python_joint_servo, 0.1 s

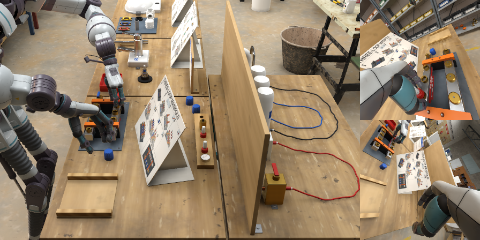R joints 65 110 -64 119 110 -33 -63, 488 -589 335, 37 -30 -88, 58 82 -4, 52, tips 21 22 153, 30 94 155, 6 94 155. L joints 66 54 -83 129 48 -51 19, 458 50 103, 0 0 -100, -49 87 1, 36, tips 22 -30 153, 30 -86 155, 6 -86 154. Torso joints 544. Base. Camera 732 -1712 1185, 2 83 -56, 100 -2 1
right.servo_j([1.130, 1.927, -1.119, 2.076, 1.913, -0.570, -1.096])
right.gripper.move(0.052)
right.move_thumb(0.021, 0.022, 0.153)
right.move_index(0.030, 0.094, 0.155)
right.move_middle(0.006, 0.094, 0.155)
left.servo_j([1.153, 0.938, -1.446, 2.255, 0.838, -0.887, 0.334])
left.gripper.move(0.036)
left.move_thumb(0.022, -0.030, 0.153)
left.move_index(0.030, -0.086, 0.155)
left.move_middle(0.006, -0.086, 0.154)
torso.move(0.544)
base.move(0.000, 0.000, 0.000)

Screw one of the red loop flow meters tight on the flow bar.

right.servo_j([1.130, 1.926, -1.117, 2.076, 1.911, -0.571, -1.094])
right.move_index(0.030, 0.094, 0.154)
right.move_middle(0.006, 0.094, 0.154)
left.servo_j([1.026, 0.897, -1.356, 2.326, 0.523, -1.105, 0.769])
